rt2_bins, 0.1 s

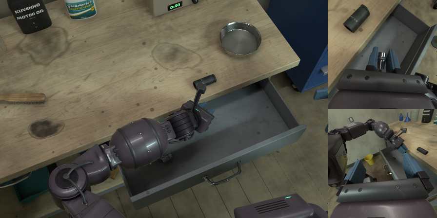R 451 -323 1132, 30 95 -7, 95 -31 -8, 94. L 663 -87 945, 34 -69 -64, -89 -45 1, 23. Camera 163 236 2067, 44 -16 -88, -39 -92 -3

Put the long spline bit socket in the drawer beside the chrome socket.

0 128 128 128 128 128 128 0 123 124 113 128 128 116 255
